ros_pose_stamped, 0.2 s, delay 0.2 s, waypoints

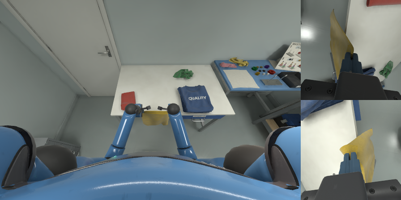R 468 -170 1014, 40 -14 -91, -92 -1 -40, 3. L 467 68 1014, 39 -21 -90, 92 1 40, 4. Base. Head 0 57. Camera 99 0 1757, 54 0 -84, 0 -100 0
right_pose: {position: {x: 0.4683, y: -0.1695, z: 1.0143}, orientation: {x: -0.683, y: 0.698, z: -0.194, w: 0.096}}
right_gripper: {position: 0.0030}
left_pose: {position: {x: 0.4674, y: 0.0682, z: 1.0141}, orientation: {x: 0.701, y: 0.676, z: 0.070, w: 0.216}}
left_gripper: {position: 0.0037}
base: {forward: 0.0000, left: 0.0000, turn_left: 0.000}
head: {pan: 0.000, tilt: 0.999}

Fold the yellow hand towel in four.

right_pose: {position: {x: 0.4698, y: -0.1698, z: 0.9714}, orientation: {x: -0.692, y: 0.702, z: -0.158, w: 0.059}}
right_gripper: {position: 0.0000}
left_pose: {position: {x: 0.4676, y: 0.0682, z: 0.9715}, orientation: {x: 0.703, y: 0.682, z: 0.051, w: 0.197}}
left_gripper: {position: 0.0010}
base: {forward: -0.0002, left: 0.0004, turn_left: 0.000}
head: {pan: 0.003, tilt: 1.000}
